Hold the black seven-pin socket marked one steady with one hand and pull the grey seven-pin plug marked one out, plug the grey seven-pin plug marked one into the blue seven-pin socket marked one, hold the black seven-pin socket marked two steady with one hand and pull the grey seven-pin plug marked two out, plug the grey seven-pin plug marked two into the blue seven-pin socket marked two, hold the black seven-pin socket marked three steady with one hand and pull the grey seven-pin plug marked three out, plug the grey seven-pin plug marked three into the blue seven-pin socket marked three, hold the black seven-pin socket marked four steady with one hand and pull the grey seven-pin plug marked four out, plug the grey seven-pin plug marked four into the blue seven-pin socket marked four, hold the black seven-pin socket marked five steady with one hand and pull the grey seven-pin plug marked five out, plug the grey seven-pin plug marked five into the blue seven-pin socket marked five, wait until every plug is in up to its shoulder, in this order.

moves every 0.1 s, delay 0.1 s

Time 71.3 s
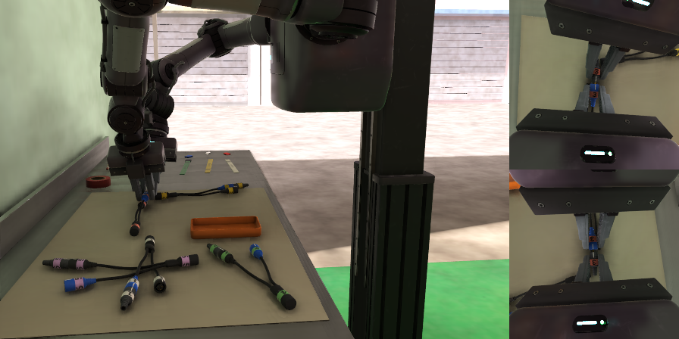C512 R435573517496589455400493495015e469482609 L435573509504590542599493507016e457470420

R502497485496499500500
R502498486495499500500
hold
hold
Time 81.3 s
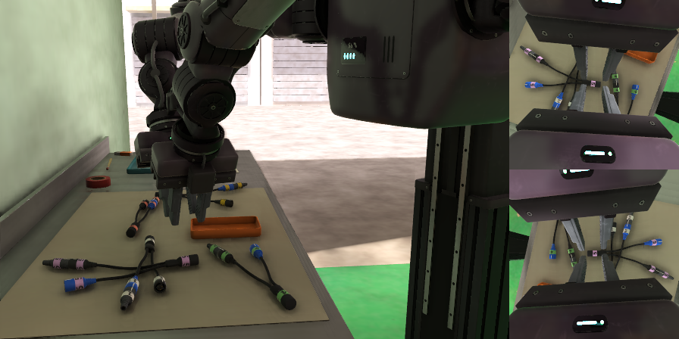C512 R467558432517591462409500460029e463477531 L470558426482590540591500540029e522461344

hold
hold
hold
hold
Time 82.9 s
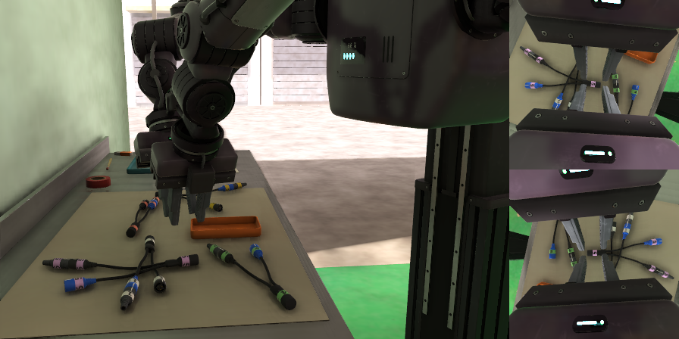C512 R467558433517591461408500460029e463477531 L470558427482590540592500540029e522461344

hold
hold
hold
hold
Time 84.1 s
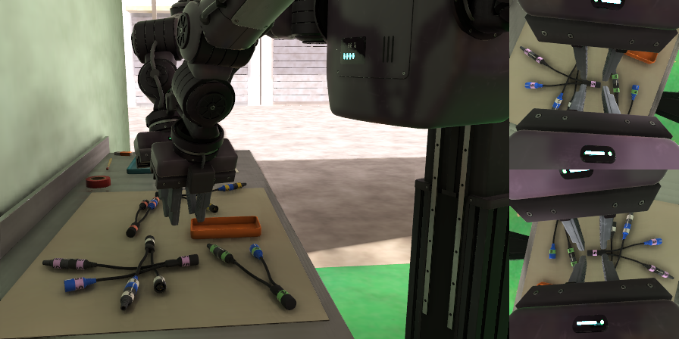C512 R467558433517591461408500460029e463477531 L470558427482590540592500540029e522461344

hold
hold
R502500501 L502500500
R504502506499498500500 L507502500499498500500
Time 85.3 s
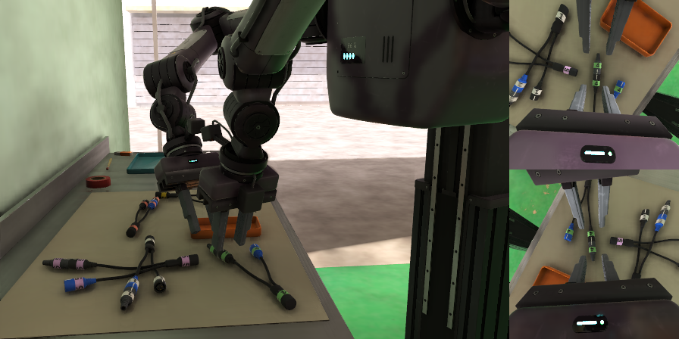C512 R475569446530583454417500445029e473481544 L486570431483595525583500556029e516466351

R502501501 L503500501
hold
hold
hold
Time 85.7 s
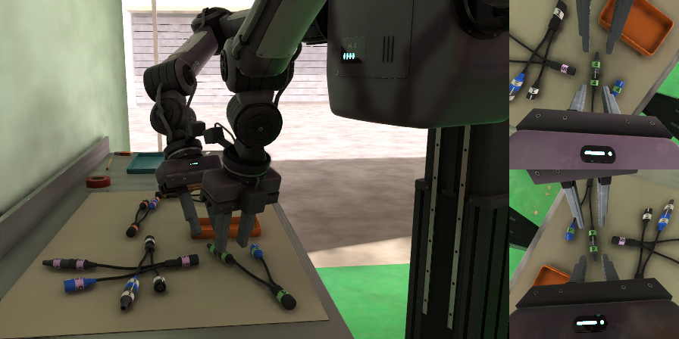C512 R476570447531583453417500444029e473481544 L486571431483596524583500556029e516467352

hold
hold
hold
hold
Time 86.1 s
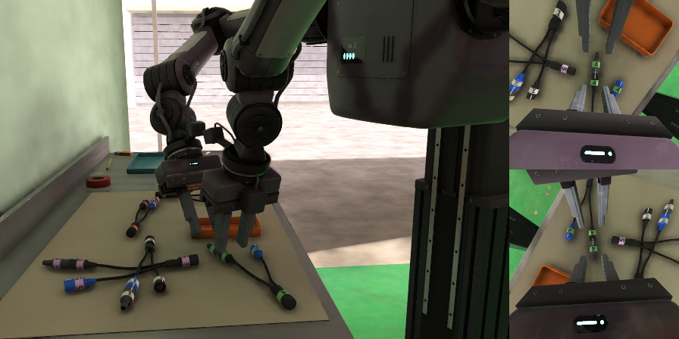C512 R476570447531583453417500444029e473481544 L486571431483596524583500556029e516467352

hold
R505499495 L499500503
R508500490 L497501506
R510503487 L496503508
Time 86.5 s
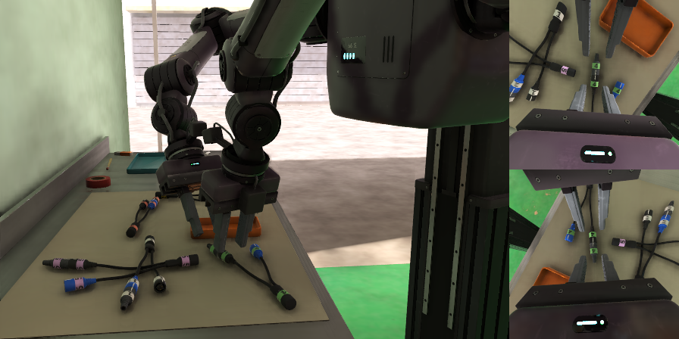C512 R477570445531583453417500444029e473482544 L486571432483596524583500556029e515467353

R510506487 L496506508
R507510491 L497510505
R504512496 L500512503500501500500
R502509498 L501510501
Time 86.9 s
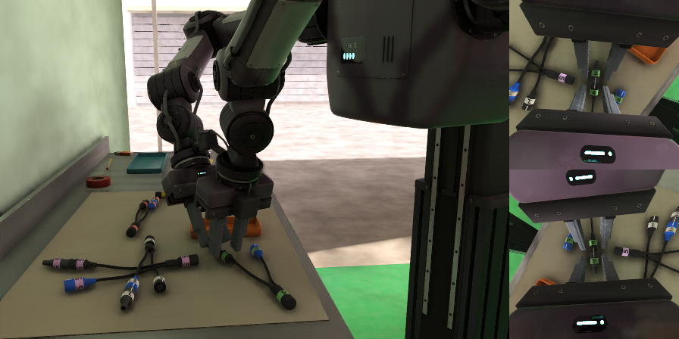C512 R480574441531583454417500444029e470484540 L484575435484596524583500556029e513469356

R501506499 L501506500500500500500
hold
R501500500 L502501499
R501499500500500501471 L502500499500500500471
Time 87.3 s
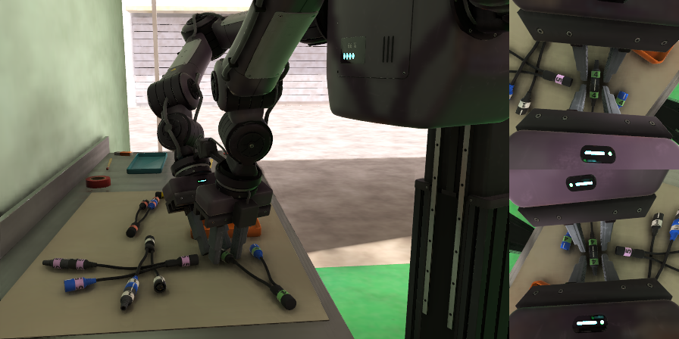C512 R480576440531583454417500444029e469485539 L483577435484596524583500555029e512472357

hold
L501499500
hold
hold
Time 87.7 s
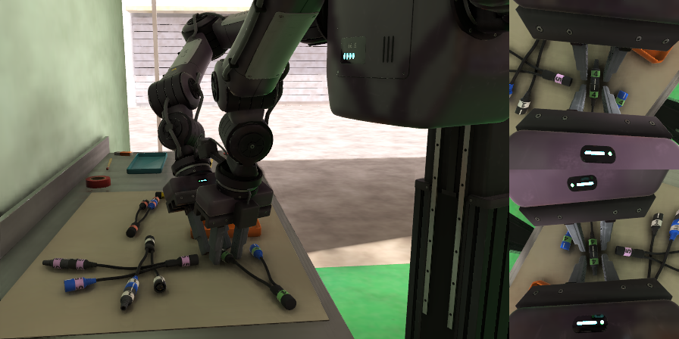C512 R480576440531583453417499444028e469485539 L484577435484596524583500555029e512472357

hold
hold
hold
hold
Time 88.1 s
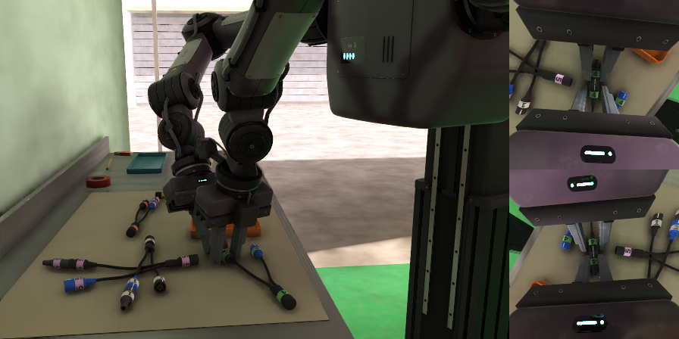C512 R480576440531583453417499444015e469485539 L484577435484596524583500555018e512472357

hold
R501500500501500500500
R500499502502500501500
R498499505
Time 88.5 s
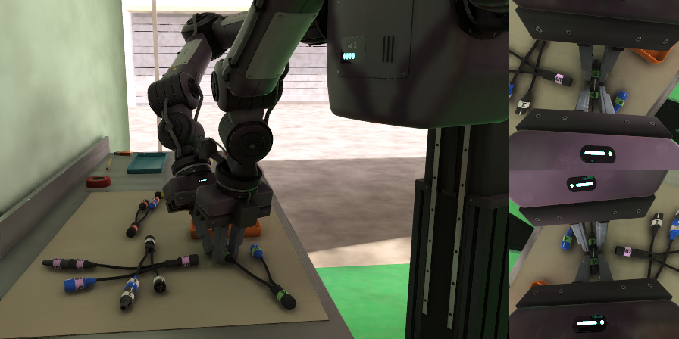C512 R480576440531583454417500444015e469485539 L484577435484596524583500555016e512472357

R496498508503501502500 L501499499
R494498510504501502500 L502499498
R494499511
R493501511501500501500
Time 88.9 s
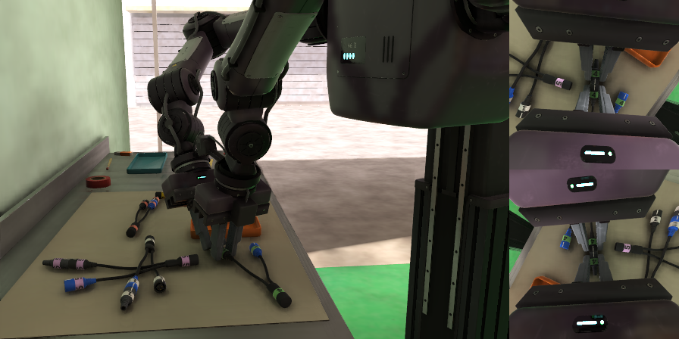C512 R479575442530585456417500444015e469484540 L483576437483595526583500556016e512472357

R493502511500500500500 L505502492
R493503511499501499500
L502500498
hold
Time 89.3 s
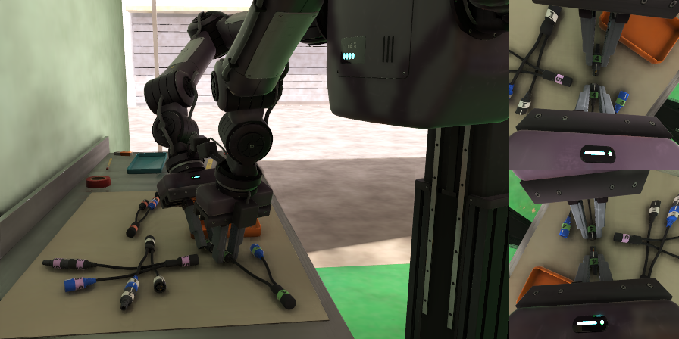C512 R476576446531583454417500445015e472484542 L484577435484596524583500555016e512472357

hold
R501500500
hold
L501500500500500500515
R501499500500500500500 L501500500500500500513
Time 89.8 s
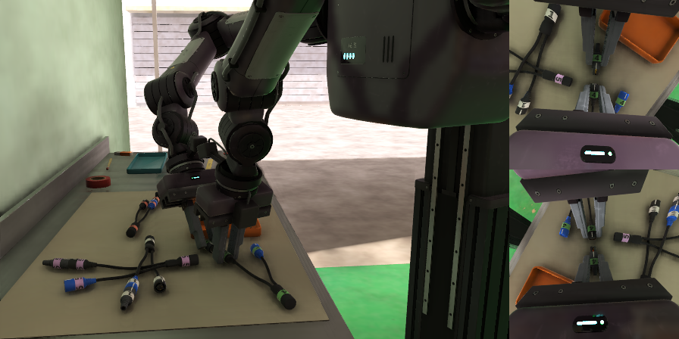C512 R476576446531583454417500445015e472484543 L484577435484596524583500555016e512472357

hold
hold
hold
R502496499 L502496500
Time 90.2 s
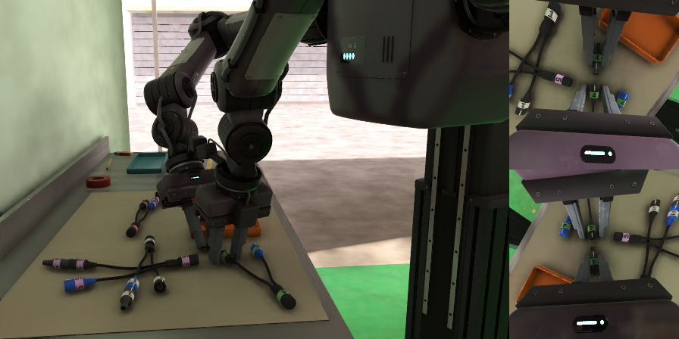C512 R476576446531583454417500445015e472484543 L483577435484596524583500556029e512472357

R502491499 L502491500
R502487500 L502487499
R504487501500501500500 L503486499500501501500
R510491504500504500500 L508489499500505501500
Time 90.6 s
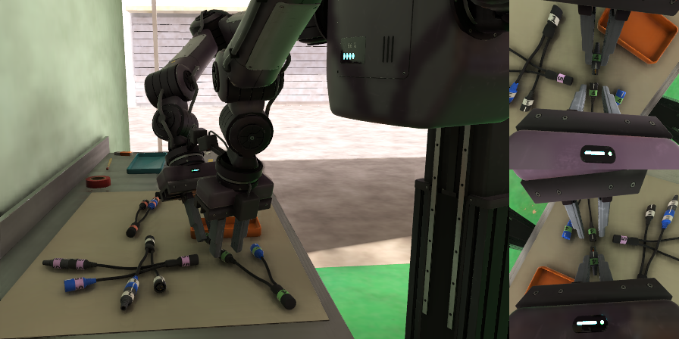C512 R476573446530583454417500445015e473483544 L484574435484596524583500555029e513470356

R516496508500508500500 L514495499500508500500e503492496
R521499511500511500500 L519498499500511500500e503492496
R524499512500513500500 L522498498500513500500
R523499512500513500500 L522498499500513500500
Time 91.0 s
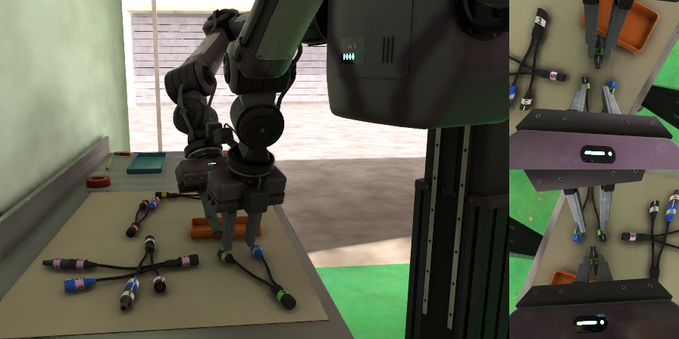C512 R483571450524583450410500456015e480482550 L490571435487596526590500543029e514466355

R521500511500511500500 L519498498500511500500
R516500508500508500500 L514499498500508500500
R510499505500506500500 L509499499500506500500
R505499502 L505499500
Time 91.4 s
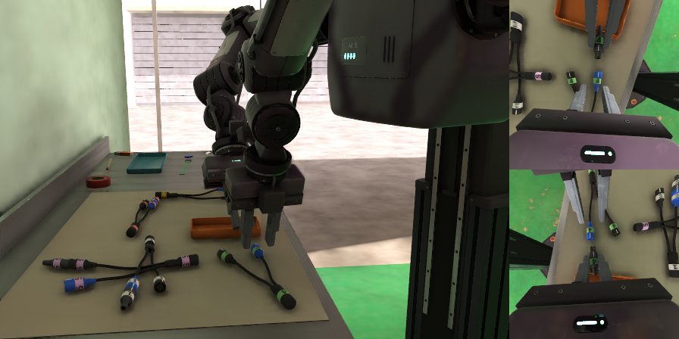C512 R491571455516583447404500471015e490479557 L497571434491596528596500529029e515465353

hold
hold
hold
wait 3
R502500498 L501500504
